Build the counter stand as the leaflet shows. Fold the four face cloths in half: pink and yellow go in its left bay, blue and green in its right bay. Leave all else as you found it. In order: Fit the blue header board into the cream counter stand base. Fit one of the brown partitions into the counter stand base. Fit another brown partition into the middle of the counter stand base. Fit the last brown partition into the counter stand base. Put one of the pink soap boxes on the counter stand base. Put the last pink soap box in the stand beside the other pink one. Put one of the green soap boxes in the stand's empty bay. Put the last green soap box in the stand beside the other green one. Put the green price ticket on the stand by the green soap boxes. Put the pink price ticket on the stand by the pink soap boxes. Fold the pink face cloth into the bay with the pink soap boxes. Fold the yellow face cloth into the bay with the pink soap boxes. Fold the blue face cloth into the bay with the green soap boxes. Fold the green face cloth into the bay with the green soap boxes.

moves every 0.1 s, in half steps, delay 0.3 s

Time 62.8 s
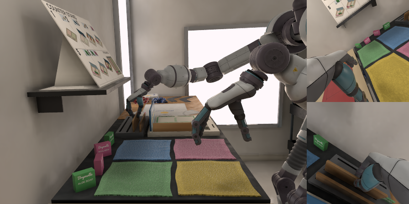C511 R471582612501600500400501507003t521546653i530569655m505570654e599526664 L547557427500600500600500493119t521514652i530370654m506370654e674552412

R502418500500500502500e491466516
R502416500e491466514
R504416499e494468511
R511418502500496502500e498468519
R536432505500484502500
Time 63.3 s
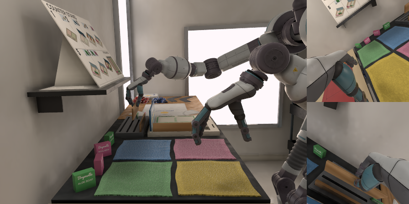C511 R471560612498600500400498506003t521546653i530569655m505570654e597519668 L547557427500600500600500493119t521514652i530370654m506370654e674552412

R563454507500474500500
R575474509500468498500
R573484509500466498500
R565496507500464498500
R556502505500464498500
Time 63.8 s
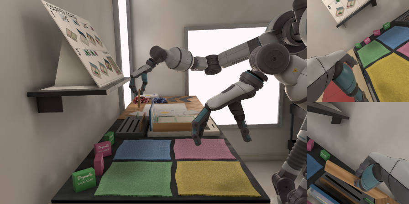C511 R481547613497600501400497491003t521546653i530569655m505570654e603515678 L547557427500600500600500493119t521514652i530370654m506370654e674552413

R550502506500464498500
R550504506499464496500e535490538
R551504508499462496500t503529488
R548504506498462498500
R546504507498464498500
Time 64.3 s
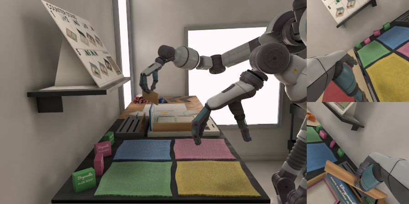C511 R496547614497600500408498462003t521546653i530569655m505570654e613514689 L547557427500600500600500493119t521514652i530370654m506370654e674552413

R546504507500464498500
R548504506500464498500
R550506506500464498500
R548506506499464496500
R548504506502464498500
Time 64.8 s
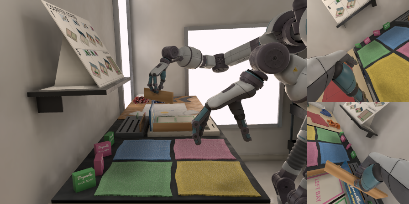C511 R508548616498600500424498435003t521546653i530569655m505570654e620513696 L547557427500600500600500493119t521514652i530370654m506370654e674552413

R546504507502464498500
R548506506500464498500
R548506506499464496500
R548506506499464496500
R548504506502464498500e510492510
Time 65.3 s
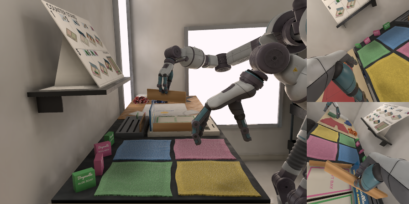C511 R520549617498600500448499414003t521546653i530569655m505570654e626513700 L547557427500600500600500493119t521514652i530370654m506370654e674552413

R548506504502462498500
R546512505500462498500
R542524505500466498500
R528546506502474500500
R513562503502482500500
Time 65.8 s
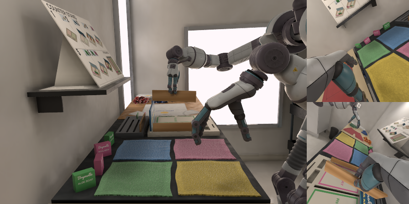C511 R533550619499600500478500402003t521546653i530569655m505570654e629512703 L547557427500600500600500493119t521514652i530370654m506370654e674552413

R500568502502488500500
R496564499
R492558500500498502500
R494554499500498502500e501514494
R494550501
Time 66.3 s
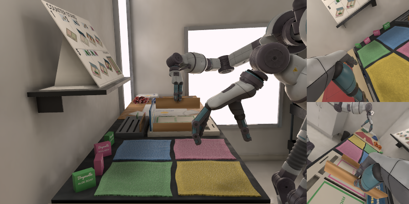C511 R536564620499600501493501400003t521546653i530569655m505570654e631517701 L547557427500600500600500493119t521514652i530370654m506370654e674552412

R494544501
R494542501
R494536501
R498526498
R500516498
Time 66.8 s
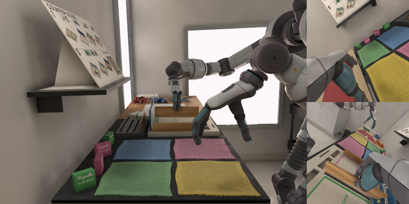C511 R534577620498600501494501400003t521546653i530569655m505570654e630521699 L547557427500600500600500493119t521514652i530370654m506370654e674552412

hold
hold
hold
hold
hold
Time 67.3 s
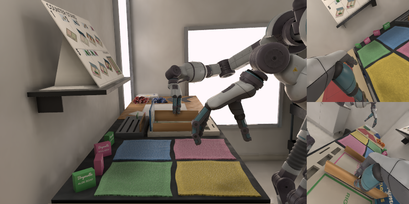C511 R534581620498600501494501400003t521546653i530569655m505570654e631523698 L547557427500600500600500493119t521514652i530370654m506370654e674552412

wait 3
R498500500
R498502500500502500500
R498504500498502500500
R500506500498502500500
R498506502498502500500
R500506500498502498500
R500506500
hold
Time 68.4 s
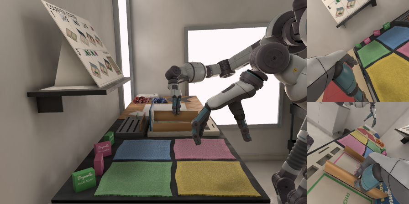C511 R533582620498600500492500400003t521546653i530569655m505570654e631524698 L547557427500600500600500493119t521514652i530370654m506370654e674552412

R500504500
R500504500
R502506500
R502504500
R502504500
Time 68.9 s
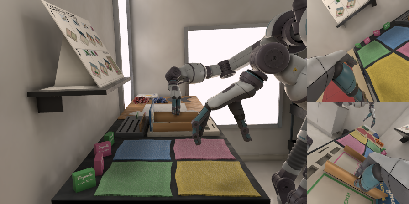C511 R533583620498600499492499400003t521546653i530569655m505570654e631524698 L547557427500600500600500493119t521514652i530370654m506370654e674552412

R502502502
hold
R502498500
hold
hold
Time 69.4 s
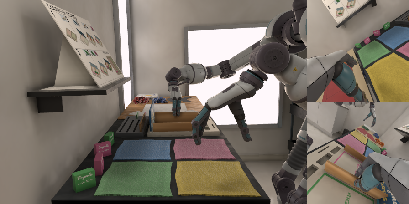C511 R534584620498600499492499400003t521546653i530569655m505570654e632525698 L547557427500600500600500493119t521514652i530370654m506370654e674552412

hold
R500500500
R500502500
R500504500
R500504500500500498500
R498504498
R498504498499500496500
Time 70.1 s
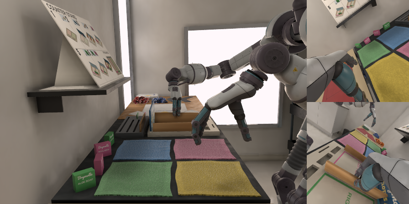C511 R534585620498600499492499400003t521546653i530569655m505570654e632525698 L547557427500600500600500493119t521514652i530370654m506370654e674552412

R498506500
R498508502
R500508500
R500508500
R500508500
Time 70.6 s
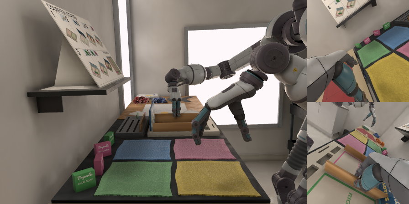C511 R534586620501600499492499400003t521546653i530569655m505570654e631526697 L547557427500600500600500493119t521514652i530370654m506370654e674552412

R500510500
R500510498
R500508500i499478491
R500506500
hold
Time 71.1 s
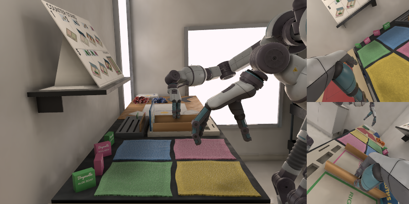C511 R534589620500600499492499400003t521546653i530569655m505570654e631527696 L547557427500600500600500493119t521514652i530370654m506370654e674552412

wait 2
Rt503522492i501483493m501493497
Rt501508498i501494498m500498499
Rt500499500i500501500m500501500
hold
Ri499501500m500501500
Rt500500499m500501500
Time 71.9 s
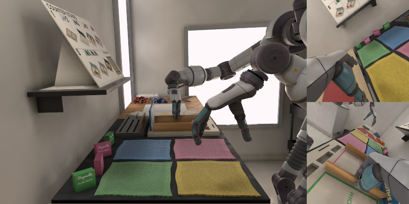C511 R534589619500600499492499400005t520545653i528570655m505571654e631527696 L547557427500600500600500493119t521514652i530370654m506370654e674552412

Rt500498500i499503500m500503500
Rt501494500i500509500m500507500
Rt501494500i502507499m500505500
Rt501497500i502503499m500502500
hold
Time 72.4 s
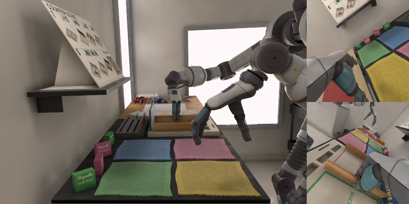C511 R534589620500600499492499400013t520542653i527575655m505575654e631527696 L547557427500600500600500493119t521514652i530370654m506370654e674552412

R500498500i501499500
Ri501499500
R500496500m501499500
hold
R500498500
hold
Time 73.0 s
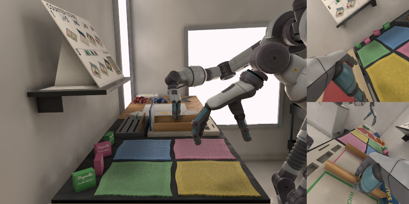C511 R534589620500600499492499400018t521539653i530577655m505577654e631527696 L547557427500600500600500493119t521514652i530370654m506370654e674552412

hold
R500490500
R500478500
R500464500
R500456500500502500500e496478509
R496446499500508500500e496474511
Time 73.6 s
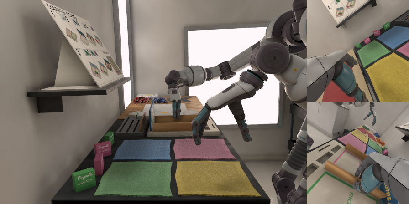C511 R534587620500600499492499400018t521539653i530577655m506577654e631526696 L547557427500600500600500493119t521514652i530370654m506370654e674552412

R492440500500514500500e499474513
R487442497500524500500
R481446496500532500500
R480452492500536500500
R478454494500536500500
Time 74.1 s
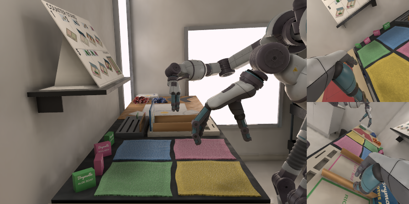C511 R532573619500600499482499402018t521539653i530577655m506577654e631520699 L547557427500600500600500493119t521514652i530370654m506370654e674552413

R476456495500536500500
R474458495500536500500
R472464494502536500500
R468468492502536500500
R463472491502536500500
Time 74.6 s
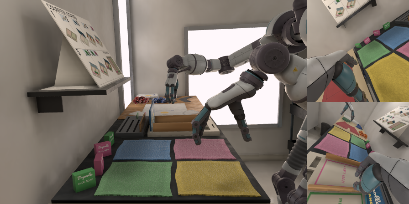C511 R526562618501600499452500412018t521539653i530577655m506577654e630517701 L547557427500600500600500493119t521514652i530370654m506370654e674552413

R460480492502536500500e478490490
R454486493502536500500
R447492493502536498500
R445496491502536498500
R443498492504536497500
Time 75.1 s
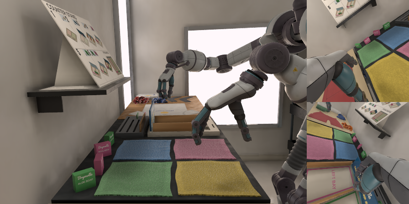C511 R517556616502600501427502432018t521539653i530577655m506577654e625514699 L547557427500600500600500493119t521514652i530370654m506370654e674552412

R443500492504536497500
R443502492504536497500
R443500492504536497500
R441500492504536497500
R441500492504536497500
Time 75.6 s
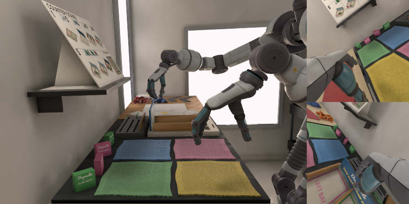C511 R503555614507600501410506458018t521539653i530577655m506577654e615515690 L547557427500600500600500493119t521514652i530370654m506370654e674552412

R441502492504536497500e454492455
R443508492504536497500
R443514494504536497500
R454536493504530497500
R462552496504524497500
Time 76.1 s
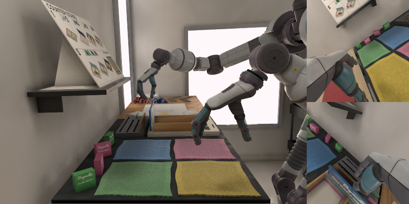C511 R488555612510599500401510489018t521539653i530577655m506577654e603514679 L547557427500600500600500493119t521514652i530370654m506370654e674552412

R479562496502514500500
R492562500
R500564502
R500562502e507520494
R500556500
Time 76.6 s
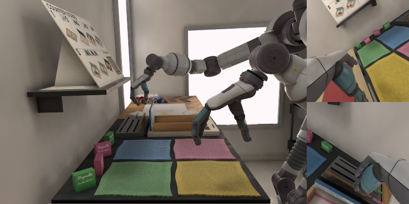C511 R480567611513599499401513506018t521539653i530577655m506577654e598519669 L547557427500600500600500493119t521514652i530370654m506370654e674552412

R500548498
R502538498
R500520500
R500508502
hold
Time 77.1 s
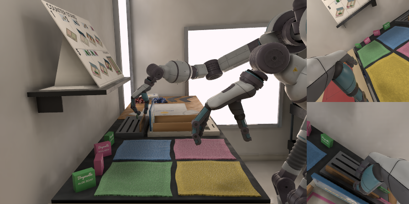C511 R480580611512599499401512506018t521539653i530577655m506577654e600523667 L547557427500600500600500493119t521514652i530370654m506370654e674552413

hold
hold
R500510498
R500520500
R500528500
R500526500
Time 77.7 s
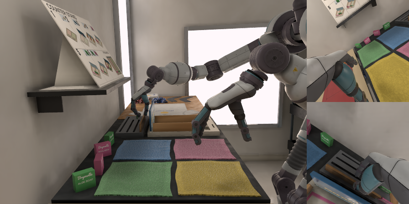C511 R480581611512599499401512506018t521539653i530577655m506577654e600524667 L547557427500600500600500493119t521514652i530370654m506370654e674552413

R500526500
R500524500
R500516500
hold
hold
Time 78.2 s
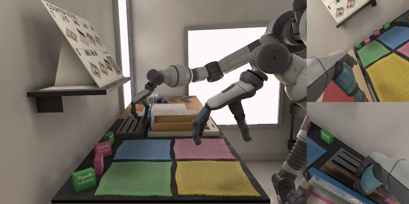C511 R480588611512599499401512506018t521539653i530577655m506577654e601527666 L547557427500600500600500493119t521514652i530370654m506370654e674552413

hold
Rt500504500i500497500m500497500
Rt500505500i500495500m500496500
Rt500505500i500495500m500495500
Rt500505500i500495500m500495500
Rt500505500i500495500m500495500
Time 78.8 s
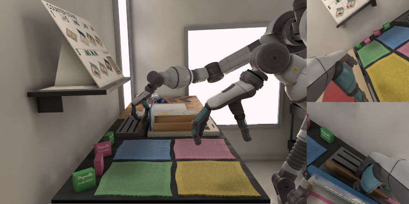C511 R480589611512599499401512506012t521542653i530575655m506574654e601527666 L547557427500600500600500493119t521514652i530370654m506370654e674552413

Rt501500500i500494500m499500500
Rt501511496i500494497m500497498
Rt503522492i499488495m500494497
Rt504531488i499483492m501491496
Rt503528488
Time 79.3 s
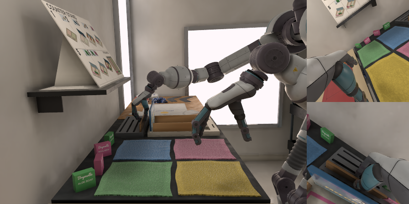C511 R480589611512599499401512506006t521544654i530569655m506570654e601527666 L547557427500600500600500493119t521514652i530370654m506370654e674552413

Rt503528489i499481492m501490496
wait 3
R500496500
R502490500500500502500
R502484500501500504500
R502480500501500506500
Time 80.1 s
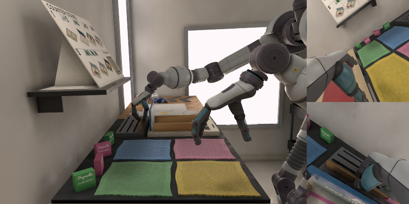C511 R480589611512599499401512506003t521546653i528570654m506570654e601527666 L547557427500600500600500493119t521514652i530370654m506370654e674552413

R500476500499500506500
R500470500499500506500e503488516
R500456502501502506500
R500442500501502506500
R500428500499500504500
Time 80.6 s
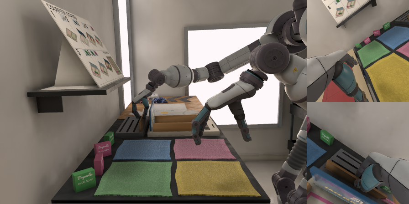C511 R480585611508600499400508506003t521547653i528570654m506570655e602526669 L547557427500600500600500493119t521514652i530370654m506370654e674552413

R500420498499498504500
R500414500
R500416500500500502500e491464514
R503416504500500502500e494462518
R512420508501496504500
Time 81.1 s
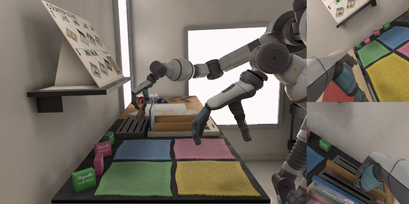C511 R480568611503600499400503506003t521547653i528570654m506570655e601521672 L547557427500600500600500493119t521514652i530370654m506370654e674552413

R535436519500488502500
R557454537500480500500
R571474548500472500500
R574486550500468500500
R568496549500466498500
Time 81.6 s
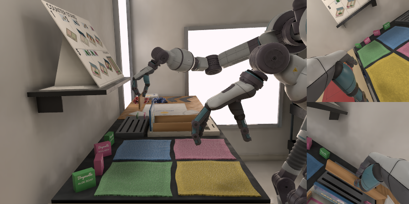C511 R484550614500600500400500501003t521547653i528570654m506570655e605514681 L547557427500600500600500493119t521514652i530370654m506370654e674552413

R557500545500464498500e559482559
R548502543498464498500
R543502540498464498500
R543504540498464498500
R543506540500462498500
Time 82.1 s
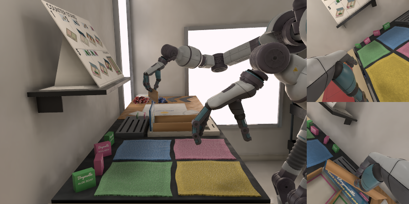C511 R500547625499600501404499473003t521547653i528570654m506570655e621511697 L547557427500600500600500493119t521514652i530370654m506370654e674552413

R542506542500462498500
R541504540500464498500
R541504538498464498500
R541506540500464498500
R541506540500464498500
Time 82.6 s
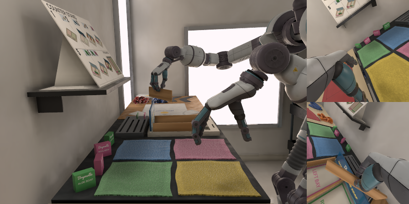C511 R511548635499600501417500444003t521547653i528570654m506570655e631508705 L547557427500600500600500493119t521514652i530370654m506370654e674552413

R541504540500464498500
R541504540500464498500
R541506540500464498500
R541506540500464498500e519488512
R541506540500464498500
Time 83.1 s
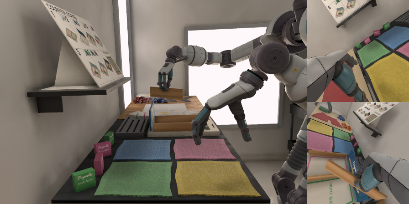C511 R522548645499600500439500421003t521547653i528570654m506570655e639506710 L547557427500600500600500493119t521514652i530370654m506370654e674552413

R541504540500464498500
R543506540499464496500
R541510540500464498500
R539518539502464498500
R527538531502470500500
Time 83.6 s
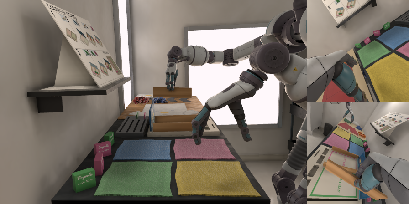C511 R532549655499600500466499406003t521547653i528570654m506570655e644504713 L547557427500600500600500493119t521514652i530370654m506370654e674552413

R515556521500478500500
R502570512500486500500
R495568505
R492562500502498502500e494516493
R494556499
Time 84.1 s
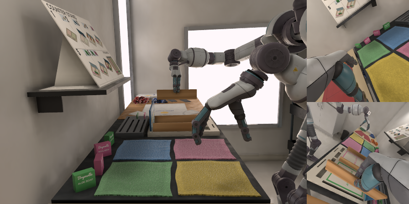C511 R539558663499600499491499400003t521547653i528570654m506570655e646507713 L547557427500600500600500493119t521514652i530370654m506370654e674552413

R494548499
R494546501
R494544501
R496538501
R496526501t503526490i501481492m500490495
